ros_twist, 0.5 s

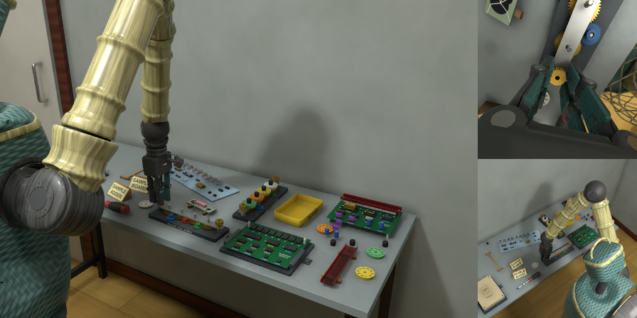R 541 -92 63, 0 1 -100, -100 3 0, 20. Base. Camera -483 -908 715, 82 43 -38, 46 -89 0

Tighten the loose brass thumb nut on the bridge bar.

twist: {linear: {x: 0.000, y: 0.001, z: 0.005}, angular: {x: 0.01, y: -0.01, z: -0.22}}
gripper: {position: 0.035}
cmd_vel: {linear: {x: 0.000, y: 0.000}, angular: {z: 0.000}}
